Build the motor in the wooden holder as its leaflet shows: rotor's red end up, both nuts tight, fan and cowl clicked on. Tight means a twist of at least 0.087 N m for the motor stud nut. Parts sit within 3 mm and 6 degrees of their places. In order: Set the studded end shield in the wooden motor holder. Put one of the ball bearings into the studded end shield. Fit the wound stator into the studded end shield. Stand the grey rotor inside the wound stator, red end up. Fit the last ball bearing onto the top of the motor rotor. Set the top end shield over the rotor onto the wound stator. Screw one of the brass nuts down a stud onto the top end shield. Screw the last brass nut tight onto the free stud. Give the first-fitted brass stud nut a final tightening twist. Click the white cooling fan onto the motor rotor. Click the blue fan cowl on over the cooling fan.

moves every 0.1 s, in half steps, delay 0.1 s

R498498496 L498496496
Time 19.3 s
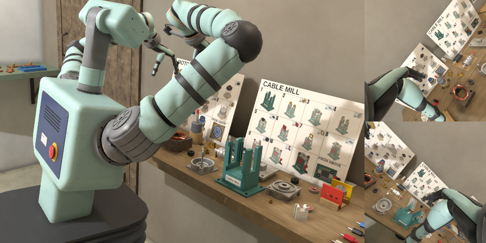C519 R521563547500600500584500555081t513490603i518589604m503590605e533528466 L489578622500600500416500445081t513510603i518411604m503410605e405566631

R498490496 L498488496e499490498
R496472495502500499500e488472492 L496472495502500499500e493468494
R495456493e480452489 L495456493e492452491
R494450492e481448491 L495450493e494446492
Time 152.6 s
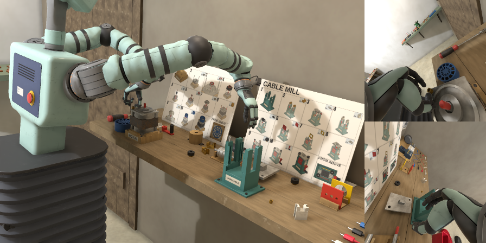C519 R565611585500600501524500403042t513512604i517566605m503566605e513546552 L456622649500600500595500469009t514476591i514445592m506464562e422555679

L497498499500388500500
L498500501500388500500
L499500503499388498500
L499498503499386498500e428594541
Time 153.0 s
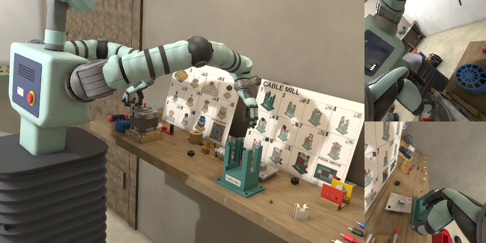C519 R565611585500600500524500403042t513512604i517566605m503566605e513546552 L456622649499600501586500552009t514476591i514445592m506464562e414573690

L498498501499386498500
L498500501499388498500
L500500500499386498500
L501500502499386498500e426574505
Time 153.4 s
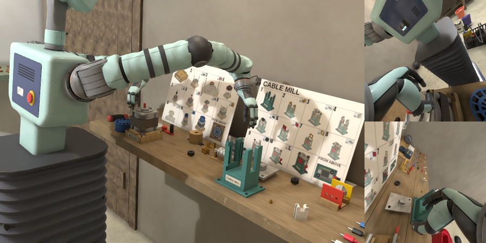C519 R565611585500600500524500403042t513512604i517566605m503566605e513546552 L456622649499600501516500599009t514476591i514445592m506464562e397592698

L499500503499388498500
L496500502501386497500
L497500499501386497500
L497500499499388498500e480534489
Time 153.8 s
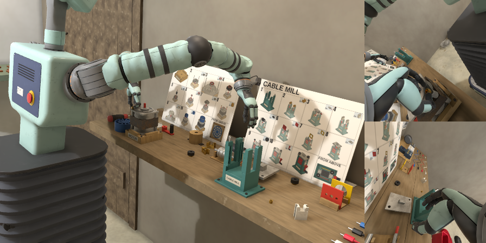C519 R565611585500600500524500403042t513512604i517566605m503566605e513546552 L456623650499600501435499576009t514476591i514445592m506464562e383605698

L498498501499414498500e499532483
L500494500501458497500
hold
hold
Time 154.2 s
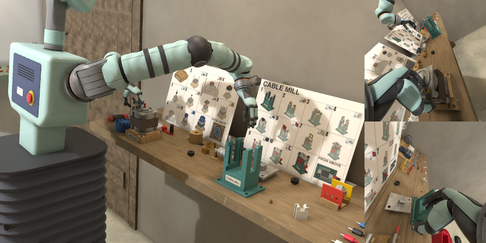C519 R565611585500600500524500403042t513512604i517566605m503566605e513546553 L456623650500600500403500524009t514476591i514445592m506464562e380610696

hold
L497498499500500500500t500496499i500505500
hold
Lt500496500i500505500
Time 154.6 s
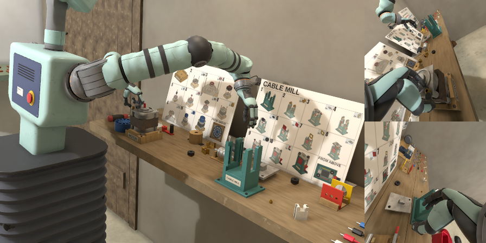C519 R565611585500600500524500403042t513512604i517566605m503566605e513546553 L457623650500600500403500524006t514474591i515447592m506464562e381610696

Lt500498500i501505500
L497496499t500502500i501505500
Lt500504500i501505500
Lt500501500i500501500
